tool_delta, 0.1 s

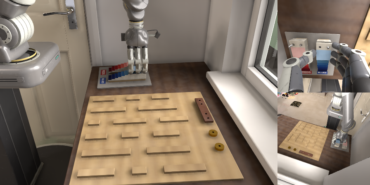R -17 475 1059, 0 100 0, 8 0 -100, 46, tips 0 -36 176, 30 34 178, 0 34 178, -30 34 178. Camera 548, -1 50 87, 100 2 0

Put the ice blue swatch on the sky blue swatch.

R501500501500500500485t500504499i500498500m500498500r500498500
